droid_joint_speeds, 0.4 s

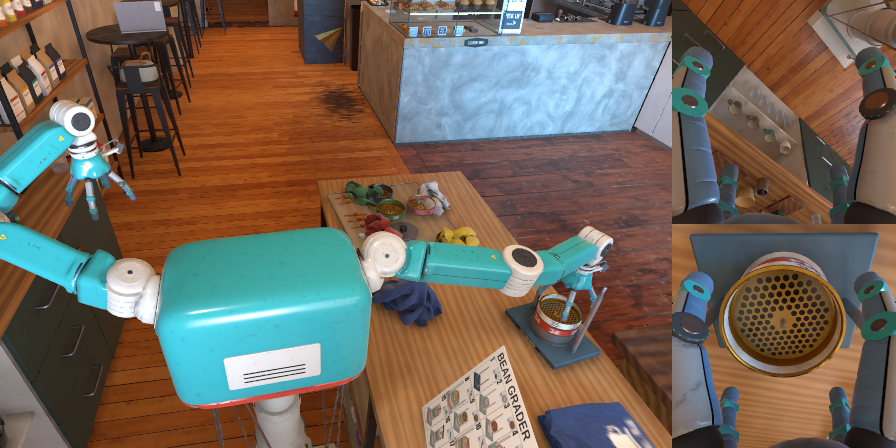R joints 144 139 -140 40 -99 87 -29, 50 -850 150, 1 1 -100, -78 63 0, 126, tips 0 -72 123, 72 0 123, 0 72 124, -72 0 124. L joints 103 92 -61 108 -57 115 -42, 333 373 462, 0 0 -100, 0 -100 0, 126, tips 0 73 123, 73 0 123, 0 -73 123, -73 0 123. Torso joints 537. Base. Camera -697 9 1073, 79 -18 -59, -21 -98 2

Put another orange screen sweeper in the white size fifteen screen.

[-0.38, -0.14, 0.53, 0.14, 0.01, 0.32, 0.06, 0.20, 0.000, 0.038, 0.001, -0.045, 0.000, 0.001, 0.000, -0.043, -0.001, 0.041, 0.000, -0.001, 0.00, 0.00, 0.00, -0.01, 0.00, 0.00, 0.00, 0.00, 0.000, 0.000, 0.000, 0.000, 0.000, 0.000, 0.000, 0.000, 0.000, 0.000, 0.000, 0.000, -0.002, 0.000, 0.000, 0.000]
